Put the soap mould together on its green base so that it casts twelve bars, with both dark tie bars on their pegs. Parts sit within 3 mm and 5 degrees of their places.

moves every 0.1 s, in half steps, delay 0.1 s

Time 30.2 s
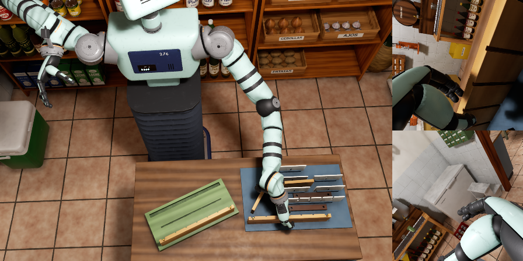C563 R393723393562523425424538448081t513490603i518589604m503590605e336721491 L577860333551586501497500600030t513482604i518439605m504440605e557807427

hold
hold
L501496503
Lt500497500i500503500m500503500
Lt500494500i500506500m500505500
Lm500505500
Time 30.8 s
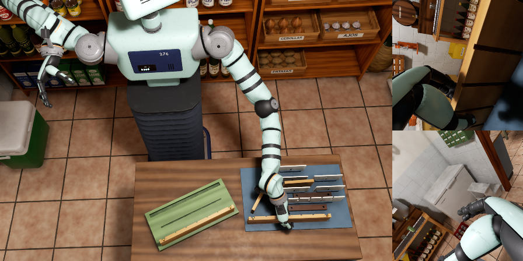C563 R393723393562523425424538448081t513490603i518589604m503590605e336721491 L577861333551586501497500600026t513480604i517442606m504442605e556807427

Lt500495500i500506500m500505500
Lt500496500i500506500m500505500
Lt500496500i500506500m500505500
Lt499496500i500506500m500505500
Lt500496500i500506500m500505500
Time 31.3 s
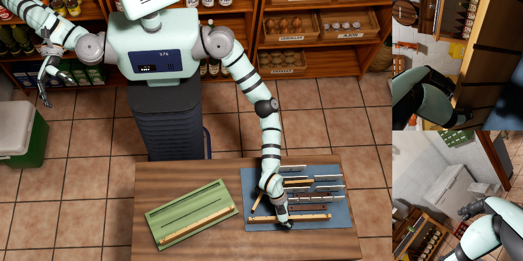C563 R393723393562523425424538448081t513490603i518589604m503590605e335721491 L577861333551586501497500600012t513474605i518450606m504449606e556807427

Lt500501500i500501500m500505500
Lt500495498i500504498m500501499
Lt501488496i500507497m500502498
Lt501482494i499511496m500503498
L499494502t501482494i499511496m500505498
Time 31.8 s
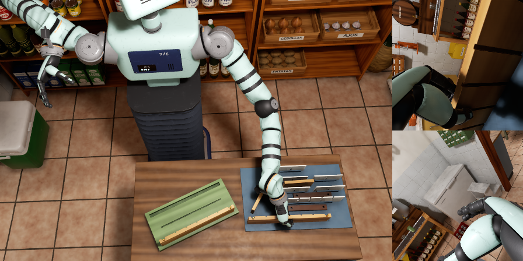C563 R393723393562523425424538448081t513490603i518589604m503590605e335721491 L577861333551586501497500600009t513473604i518452606m504451605e556807427

L499478502
L499456502i500512495m500505497
L499434502
L499420502e524474502
L500424500
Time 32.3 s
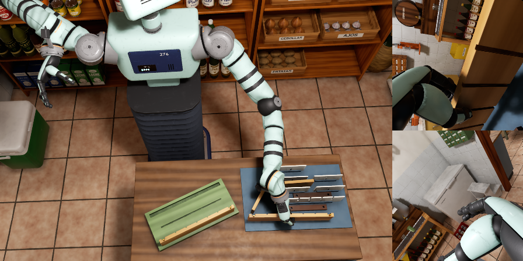C563 R393723393562523425424538448081t513490603i518589604m503590605e336721491 L577849333551586501498500600009t513473604i519453605m504451605e560803429

L500438500
L499464502
L499486502
hold
hold
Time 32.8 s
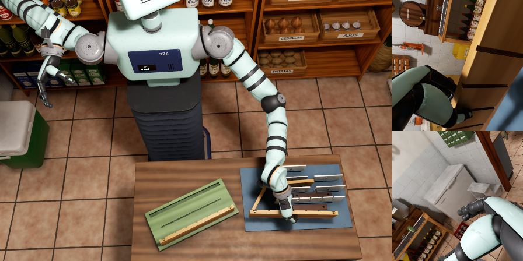C563 R393723393562523425424538448081t513490603i518589604m503590605e335720491 L577841333551586501498500600009t513473604i519453605m504451605e562801428

L480484507500516500500
L460472510502532501500
L456470510504536500500t503484494m500505498
L454470509503536499500
L454470509502538501500
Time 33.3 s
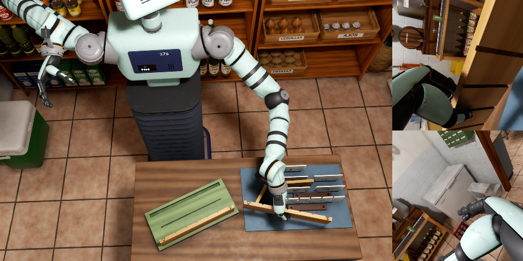C563 R393723393562523425424538448081t513490603i518589604m503590605e335721491 L568836334550586490523498597009t513473604i519452605m503451605e566799432

L453474511504538502500
L453476511504538500500
L453478511503538499500
L452482512502538501500
L451486514504538502500
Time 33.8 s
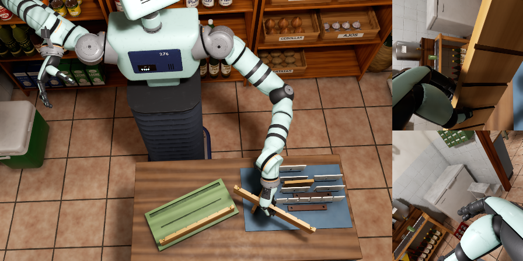C563 R393723393562523425424538448081t513490603i518589604m503590605e335720491 L555831336544586475556496583009t514473604i519452605m503451605e570796435

L449490513503538499500
L449492513503538499500
L448494515503538499500
L448496515503538499500
L449496513503538499500
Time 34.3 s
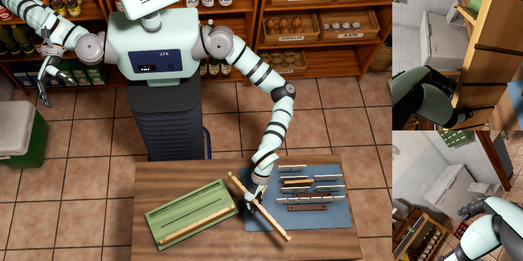C563 R393723393562523425424538448081t513490603i518589604m503590605e335720491 L540830339534587463581493558009t514473604i519452605m503451605e571794434

L451496514503538499500
L451494514503536499500
L450494516501536498500
L450496516501538498500
L450496516501538498500
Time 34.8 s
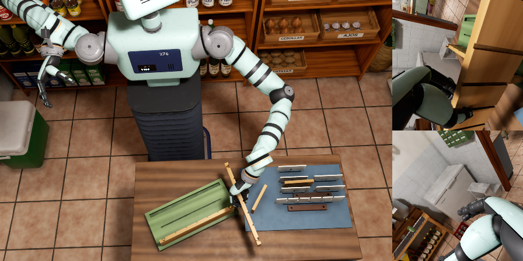C563 R393723393562523425424538448081t513490603i518589604m503590605e335720491 L526830342520587454596491525009t514473604i519452605m503451605e569794431

L453494515501536498500
L452496517504538497500
L452496517502538496500
L453494515501536498500
L452494517501536498500
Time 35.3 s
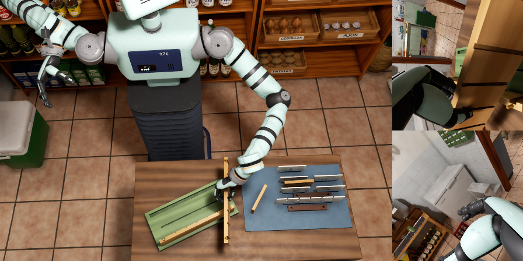C563 R393723393562523425424538448081t513490603i518589604m503590605e335720491 L513830345505587451599488490009t514473604i519452605m503451605e565795426

L454496518499538497500
L454496518499538497500
L454494518501536498500
L453496520502536496500
L454496518499536497500t501484495i498513495
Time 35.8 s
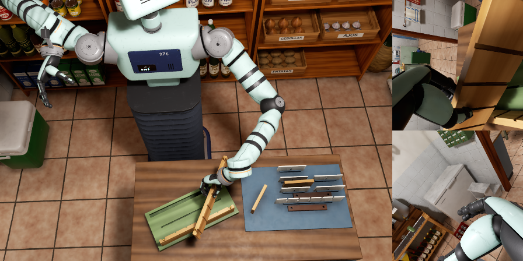C563 R393723393562523425424538448081t513490603i518589604m503590605e336720491 L499830350490587452589486456009t514473604i519452605m503451605e559795420

L454496518499536497500
L454494518499538497500
L454494518499538497500
L453496520499536497500
L453498520497536496500
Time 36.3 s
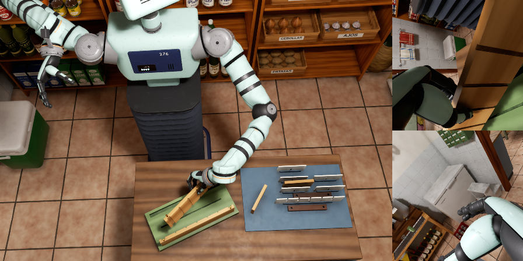C563 R393723393562523425424538448081t513490603i518589604m503590605e336720491 L485830354476587457567483428009t513473604i519453606m503451605e550794413

L455504519498536499500
L458524518498530499500
L464546516498522499500
L477566513
L492574507500502500500
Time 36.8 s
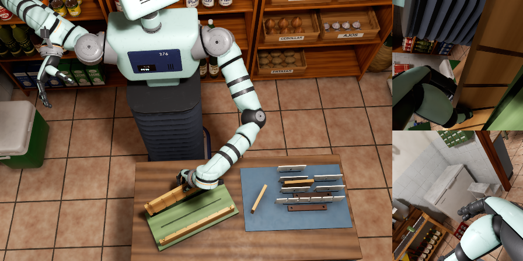C563 R393723393562523425424538448081t513490603i518589604m503590605e336720491 L474840358467587463548482414009t513473604i519453606m503451605e540799410

L503562504
L503544504498500499500
L503522504
hold
hold
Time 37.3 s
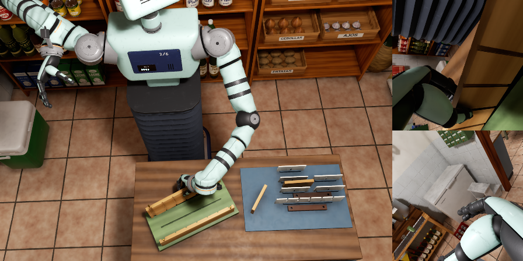C563 R393723393562523425424538448081t513490603i518589604m503590605e336721491 L474852358467587463547482414009t513473604i519453606m503451605e538804412

hold
L501504503498502499500
L501512503497504496500
L501512503
L501506503498502499500
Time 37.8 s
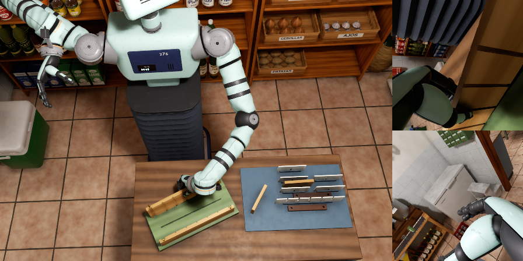C563 R393723393562523425424538448081t513490603i518589604m503590605e335721491 L474854358468587463545480413009t513473604i519453606m503451605e537805413

L502504505498506499500
L502502505500508500500
L502500501507506504500
L503500495515502506500
L506502489520498509500
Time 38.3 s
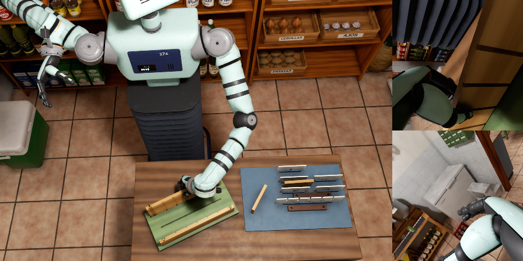C563 R393723393562523425424538448081t513490603i518589604m503590605e336720491 L474856358464588469542486410009t513473604i519453606m503451605e534804411

L505502487524494511500
L501500489520494509500
L497498494511496506500
L496500498503498504500
L500502500498500504500
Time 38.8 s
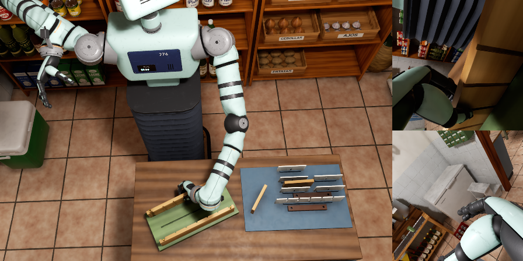C563 R393723393562523425424538448081t513490603i518589604m503590605e336721491 L474857356458589481546502411009t514473605i519453606m503451605e526802407

L503506504496500507500
L504510505496500507500
L505506503495500504500
hold
hold
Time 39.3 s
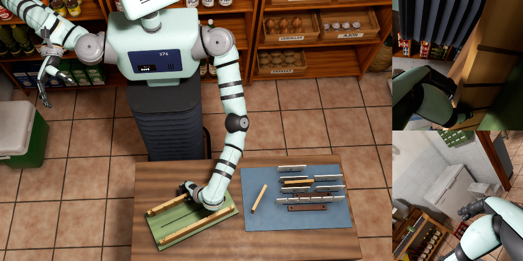C563 R393723393562523425424538448081t513490603i518589604m503590605e335720491 L475859356454586478545502411009t514473605i519453606m503452605e528804409

hold
Lt501487496i498509496m501503499
L499498502502500501500t500495499i499503499m500501500
Lt500501500i500499500m500499500
L500496500t500501500i501499500
Lt500502500i501498500m500498500
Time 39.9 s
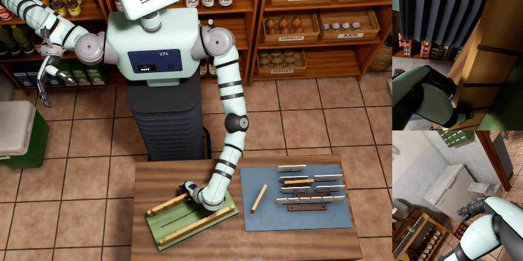C563 R393723393562523425424538448081t513490603i518589604m503590605e335720491 L475859356454586479545503411011t514475605i519451606m504450605e527804409

Lt500502500i500498500m500497500
Lt500504500i500494500m500495500
Lt499503500i499494500
Lt499500500
Li499498500
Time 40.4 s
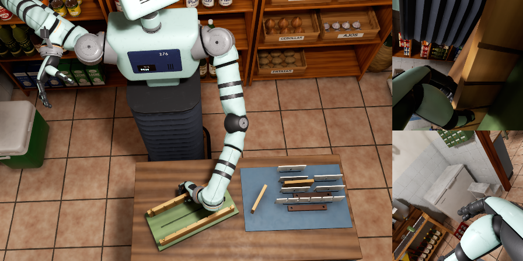C563 R393723393562523425424538448081t513490603i518589604m503590605e335721491 L475859356454586479545503411021t513478605i519445606m503445605e527803409

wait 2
L501496503
hold
L503490504i499500499
L504464502500498500500
L508438502500494500500
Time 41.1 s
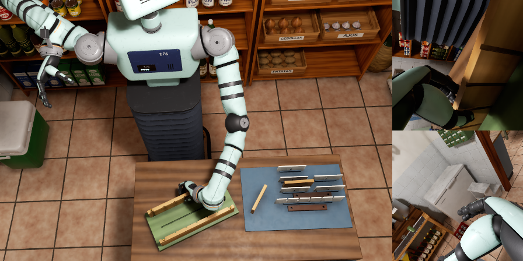C563 R393723393562523425424538448081t513490603i518589604m503590605e335721491 L475856356455587479546502411020t513477605i518444605m503445605e529803409

L519436503501482498500
L533448502501470498500
L546466503501464498500
L554478502504464497500
L559488501504464497500
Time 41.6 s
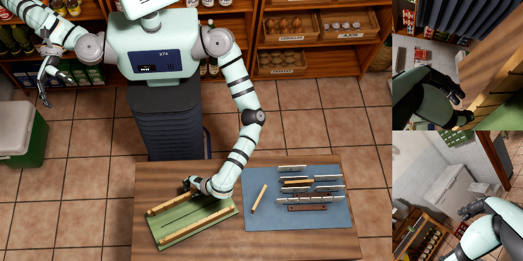C563 R393723393563523425424538448081t513490603i518589604m503590605e335721491 L485844356464588469568502427020t513477605i517444605m503445605e546802415

L559496501504464497500
L556498501503464499500
L556498501503464499500
L558498502504464497500
L558500502504464497500
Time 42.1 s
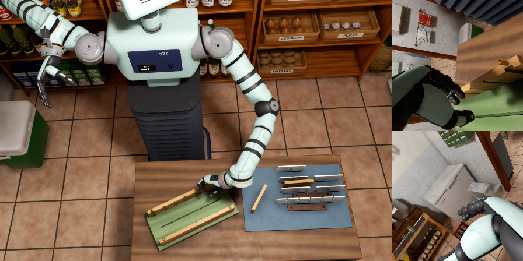C563 R393723393563523425424538448081t513490603i518589604m503590605e335721491 L502844356479590462589502455020t513477605i517444605m503445605e558803426

L557500500503464499500
L557498500503464499500
L557498500505464498500
L557500500505464498500
L557498500503464499500
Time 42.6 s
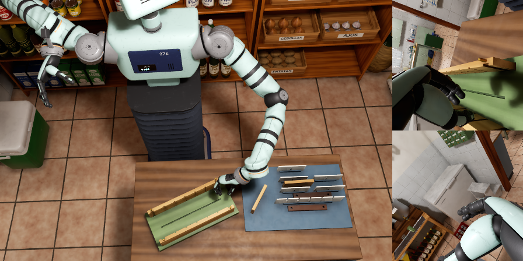C563 R393723393562523425424538448081t513490603i518589604m503590605e335720491 L518845355494592461599501489020t513477605i517444605m503445605e567801435

L557498500503464499500
L557500500504464500500
L557498500504464500500
L557498500504464500500
L557500500504464500500
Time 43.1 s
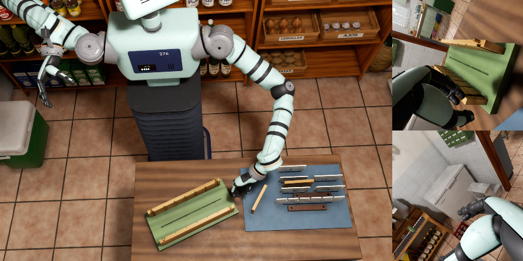C563 R393723393562523425424538448081t513490603i518589604m503590605e335720491 L535845355507593465597501524020t513477605i517444605m503445605e573799443

L558498498503464499500
L558498498502464501500
L556498499504464502500
L557498500504464502500
L558498498504464502500
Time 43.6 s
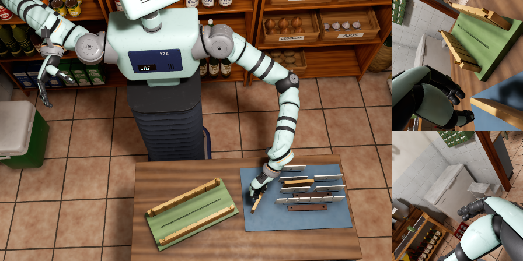C563 R393723393562523425424538448081t513490603i518589604m503590605e335720491 L552846354517595473583501556020t513477605i517444605m503445605e577796448

L558498498504464502500
L557500497504464502500
L558500498504464502500
L558498498504464502500
L558498498502464501500
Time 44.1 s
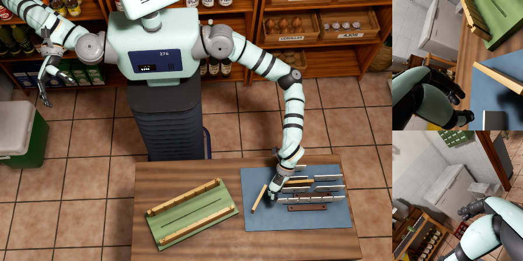C563 R393723393562523425424538448081t513490603i518589604m503590605e335720491 L568846354522596483559501581020t513477605i517444605m503445605e579793450

L558498498502464501500
L558498498501464503500
L558498498501464503500
L558498498503464504500
L558500498503462504500
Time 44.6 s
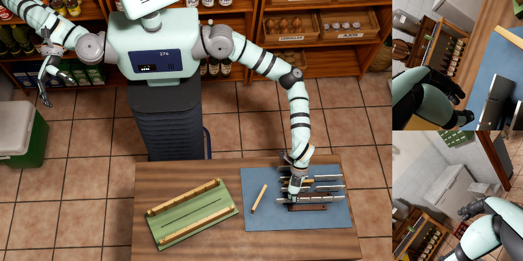C563 R393723393562523425424538448081t513490603i518589604m503590605e335720491 L585847353522597493528500596020t513477605i517444605m503445605e579791449

L558502498501462503500
L556506499499464502500
L551514498499468502500
L535524499500480500500
L516530500
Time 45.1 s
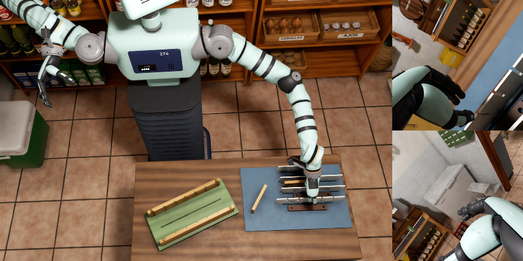C563 R393723393562523425424538448081t513490603i518589604m503590605e335720491 L599851353520598500498500600020t513477605i517444605m503445605e577793446

L504518502
L499502502
hold
hold
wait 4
L497516501
